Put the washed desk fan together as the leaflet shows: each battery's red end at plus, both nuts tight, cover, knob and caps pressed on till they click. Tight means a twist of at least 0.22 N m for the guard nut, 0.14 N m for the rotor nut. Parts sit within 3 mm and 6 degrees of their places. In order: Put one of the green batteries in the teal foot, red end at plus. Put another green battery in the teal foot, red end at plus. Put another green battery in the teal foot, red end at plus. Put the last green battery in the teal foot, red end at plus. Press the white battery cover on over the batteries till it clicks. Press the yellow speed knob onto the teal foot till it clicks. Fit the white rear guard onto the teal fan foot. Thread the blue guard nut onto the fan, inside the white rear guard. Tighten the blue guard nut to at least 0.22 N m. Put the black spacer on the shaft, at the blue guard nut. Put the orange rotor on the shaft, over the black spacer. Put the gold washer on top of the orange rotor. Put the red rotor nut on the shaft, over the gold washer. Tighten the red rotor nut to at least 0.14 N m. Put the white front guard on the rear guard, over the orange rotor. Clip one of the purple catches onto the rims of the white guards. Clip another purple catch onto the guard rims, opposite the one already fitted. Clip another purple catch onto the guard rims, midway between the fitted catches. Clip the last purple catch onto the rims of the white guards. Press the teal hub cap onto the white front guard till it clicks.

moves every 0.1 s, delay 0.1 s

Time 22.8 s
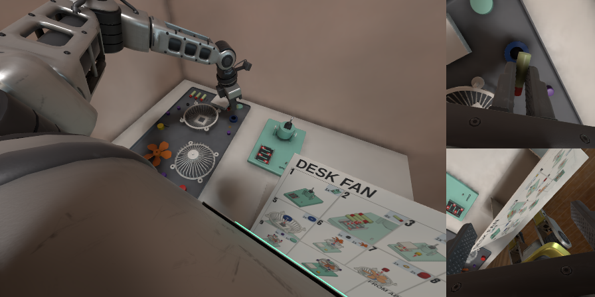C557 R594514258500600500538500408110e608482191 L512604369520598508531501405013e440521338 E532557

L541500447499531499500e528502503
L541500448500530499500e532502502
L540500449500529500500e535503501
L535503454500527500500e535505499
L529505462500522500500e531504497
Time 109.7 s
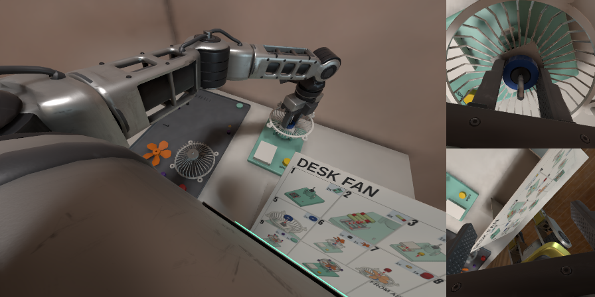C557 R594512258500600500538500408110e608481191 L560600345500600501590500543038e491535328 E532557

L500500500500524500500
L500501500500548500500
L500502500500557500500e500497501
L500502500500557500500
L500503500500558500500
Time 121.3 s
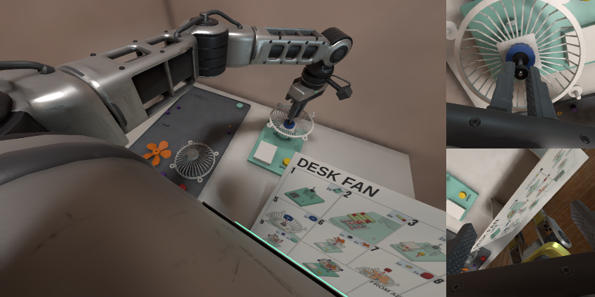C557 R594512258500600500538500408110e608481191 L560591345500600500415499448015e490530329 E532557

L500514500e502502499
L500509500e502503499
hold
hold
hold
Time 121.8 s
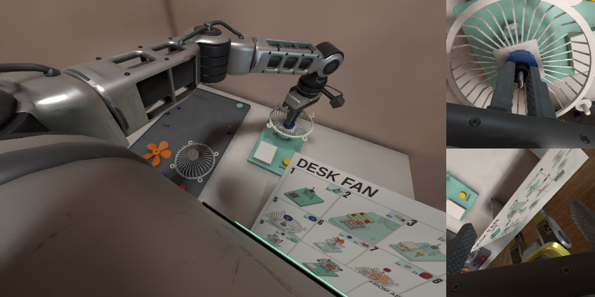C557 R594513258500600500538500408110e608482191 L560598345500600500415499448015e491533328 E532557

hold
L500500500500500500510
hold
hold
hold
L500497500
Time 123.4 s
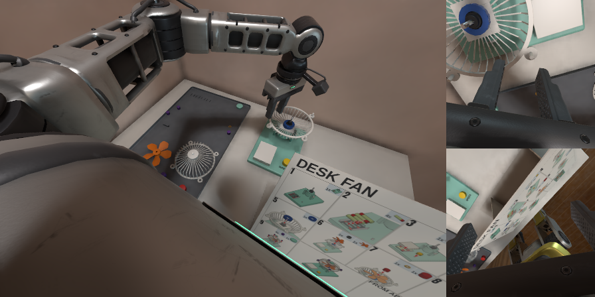C557 R594513258500600500538500408110e608482191 L538586342500600501414500449037e469526338 E532557

L438516490e440505501
L438516490e439504496
L438514491500502500500e441500491
L437516491
L438514491
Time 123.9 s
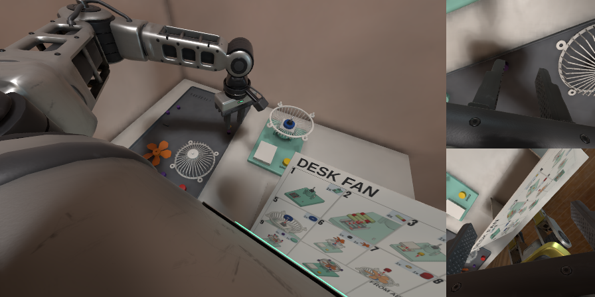C557 R594513258500600500538500408110e608481191 L504593337500600501413501452037e436527338 E532557

L438515491499501501500
L439515491499502501500
L439515491
L438514491500502500500
L438514491
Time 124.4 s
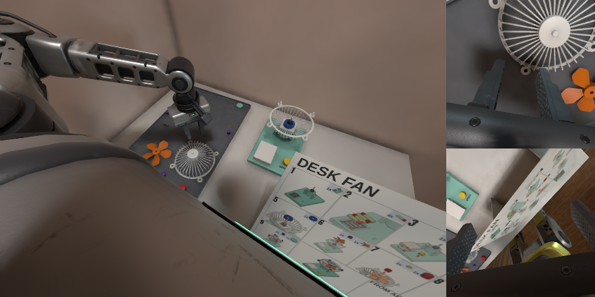C557 R594512258500600500538500408110e608481191 L471601332500600500412500453037e405527322 E532557

L439514491500501500500
L441514491500501501500
L445514492500501501500
L456513494500501500500
L472510496
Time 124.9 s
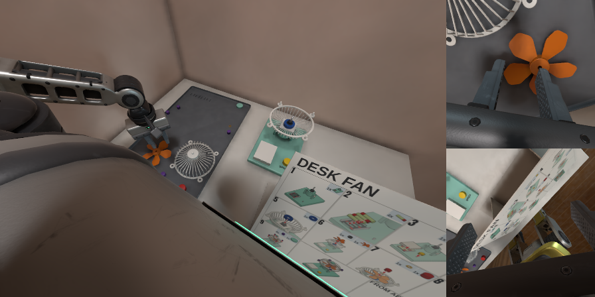C557 R594512258500600500538500408110e608481191 L440608328500600500410500456037e386521297 E532557

L486506498
L494502499
hold
hold
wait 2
L501506501
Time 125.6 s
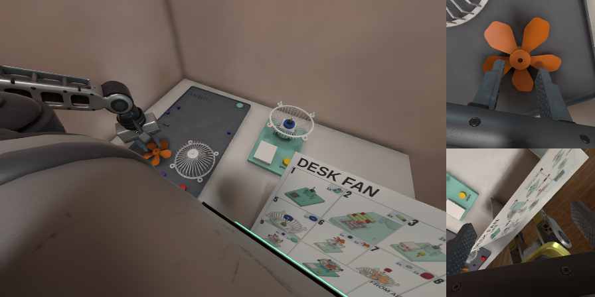C557 R594512258500600500538500408110e608481191 L434610327500600500410500456037e383518291 E532557

L501512501500501500500
L500516500
L499517500
L500514500
L500510500
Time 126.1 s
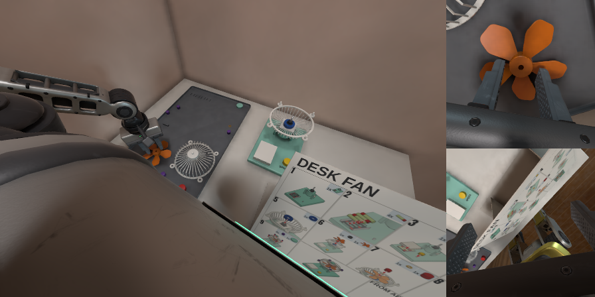C557 R594512258500600500538500408110e608481191 L434617327500600500410500457037e385519295 E532557

L500505500
hold
L500500500500500500463
hold
hold
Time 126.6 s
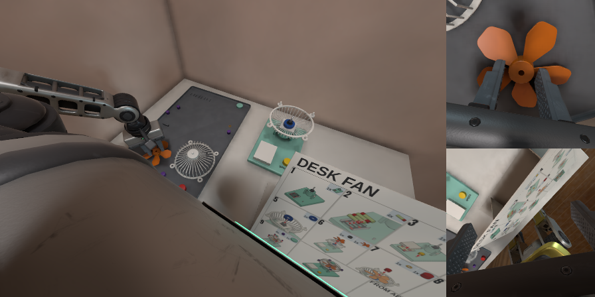C557 R594512258500600500538500408110e608481191 L434619327500600500410500457028e386520297 E532557

hold
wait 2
L502494500
L505487501e497502495
L514476502500501500500
L524466504500502500500
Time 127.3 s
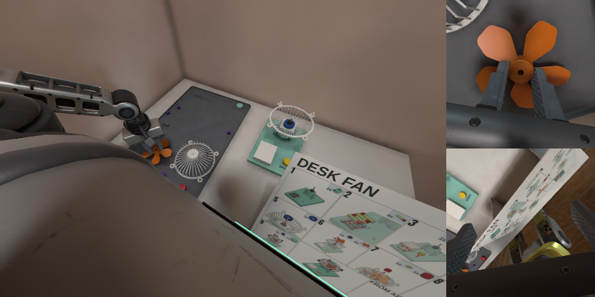C557 R594512258500600500538500408110e608481191 L436615327500600500410500457028e385520295 E532557

L534461505499503500500
L542459506500503500500
L545458507500503500500
L546458507500503500500
L547460507499504500500
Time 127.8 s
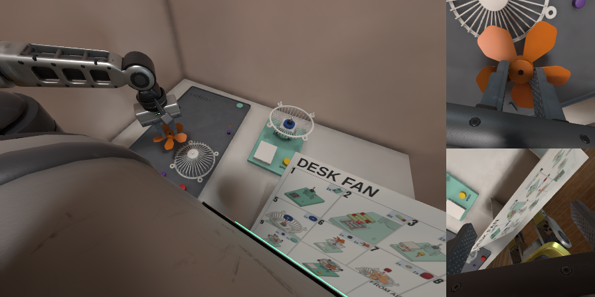C557 R594512258500600500538500408110e608481191 L459591331500600500407500462028e392523307 E532557

L548464507499504500500
L552473507500503500500e541498543
Re500499500 L556483508500504500500e549496542
L559493509500504500500e555497539
L561498509500504500500
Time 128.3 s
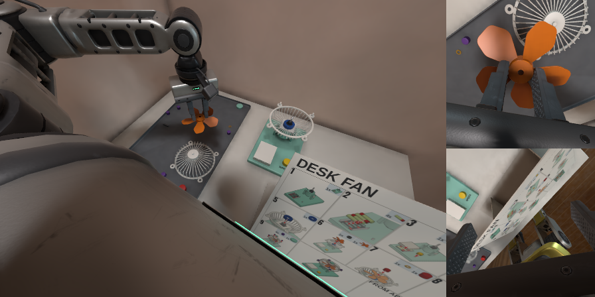C557 R594513258500600500538500408110e608481191 L484579334499600500405499469028e410523326 E532557

L562500508501504499500
L562500508501505499500
L562501509500505499500
L562501510500504499500
L562501510501504499500e560497503
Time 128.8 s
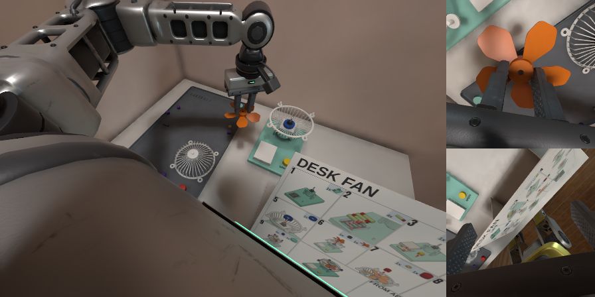C557 R594513258500600500538500408110e608481191 L521579339499600499403499477028e449524339 E532557

L562500509501505499500
L562500510501505499500
L560501510500504499500
L553503508501504499500
L542505507501503499500
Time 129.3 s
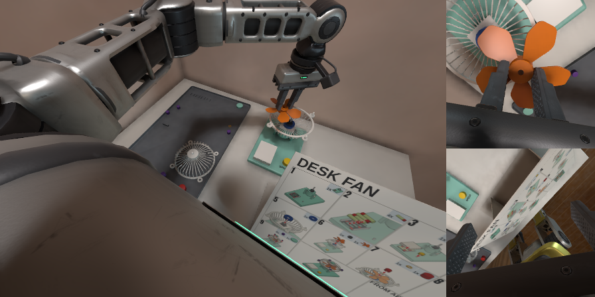C557 R594512258500600500538500408110e608481191 L553579344499600499401499485028e482523334 E532557

L526507505501502499500
L513509504
L504508503
L500505502
hold
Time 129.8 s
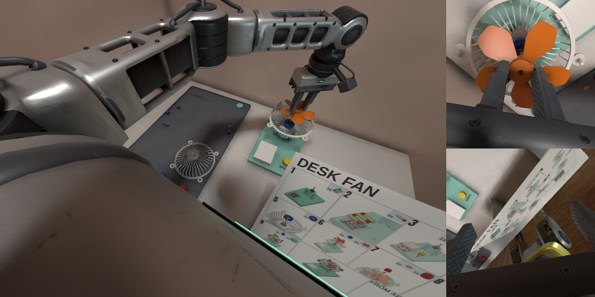C557 R594512258500600500538500408110e608481191 L560582345500600500401500487028e490525330 E532557

hold
hold
L500502501
L500505501
L500508501
L500509501
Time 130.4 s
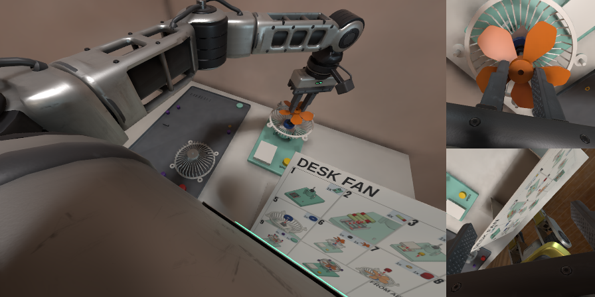C557 R594512258500600500538500408110e608481191 L560584346500600500401500487028e490526330 E532557

L499507500
L499504500
hold
L500501501
hold
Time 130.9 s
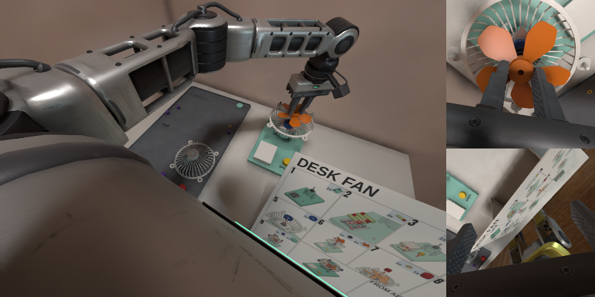C557 R594512258500600500538500408110e608481191 L560586346500600500401500487028e490527330 E532557

hold
L500503501
L500507501
L500512501
L500514501
L500512500
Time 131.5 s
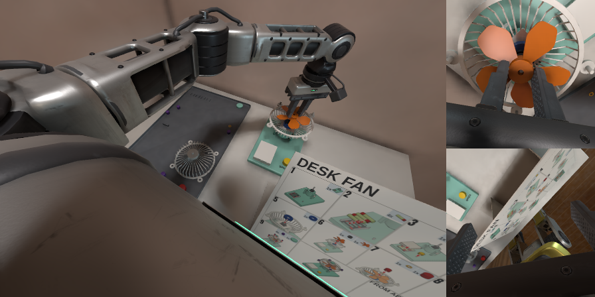C557 R594512258500600500538500408110e608481191 L560590346500600500401500487028e490530329 E532557

L500507500
hold
hold
hold
L500500501500500500510
L500500501500500500508
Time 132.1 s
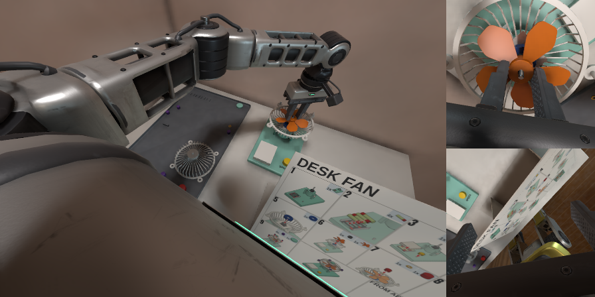C557 R594512258500600500538500408110e608481191 L560592346500600500401500487029e490531329 E532557

L500500500
hold
L500497499
L500490500e498493501
L497481501e496486504
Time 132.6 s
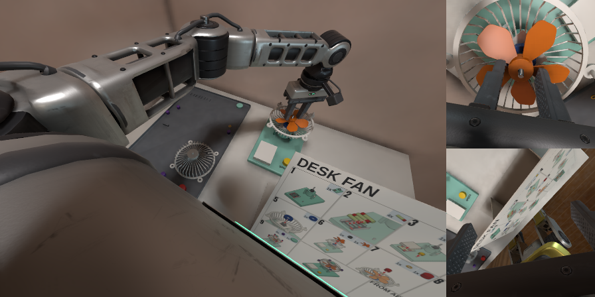C557 R594512258500600500538500408110e608481191 L560591346500600500401500487036e490530329 E532557

L492474502
L480475506500500500484
L464481512500501500500
L449492516499502500500
L442499518499503500500
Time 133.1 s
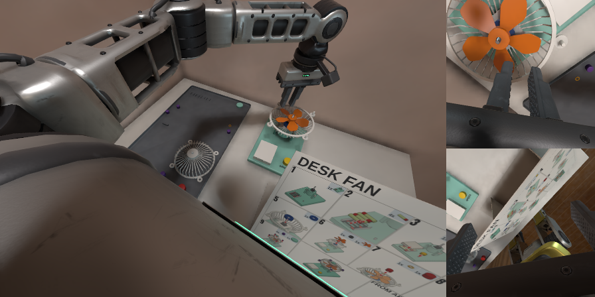C557 R594511258500600500538500408110e608481192 L548579349500600501401500488020e481523334 E532557

L443509518e446501511
L448522516500502500500
L454535514500502500500
L459547513500502501500
L464552511500502501500
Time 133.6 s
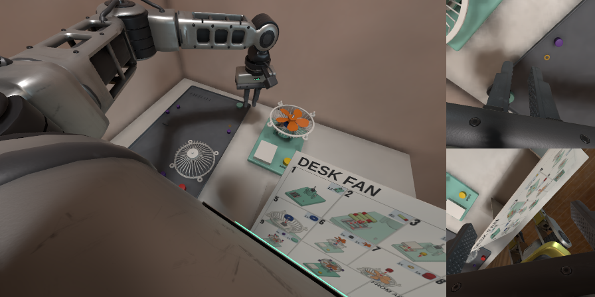C557 R594512258500600500538500408110e608481192 L521590358500600500400501492020e453526340 E532557

L468551510
L474542508500501500500
L483529506
L491516503
hold
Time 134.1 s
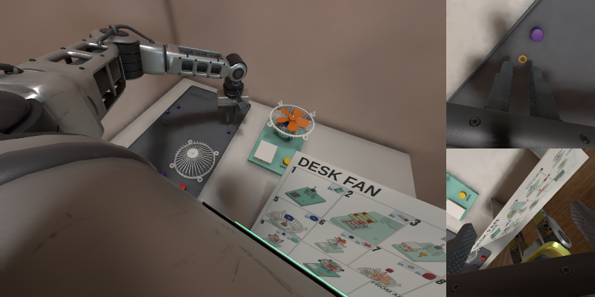C557 R594512258500600500538500408110e608481191 L507613362500600500400500494020e442537337 E532557

hold
hold
L500500500
L500501500e501497500
L500505500
L500511500
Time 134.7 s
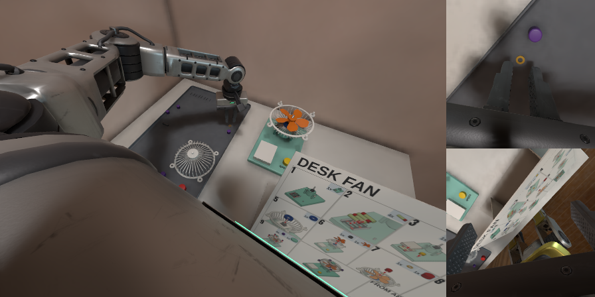C557 R594512258500600500538500408110e608482191 L506614362500600500400500494020e442537337 E532557

L500517500
L501518501
L500515501
L500509500
L500504500
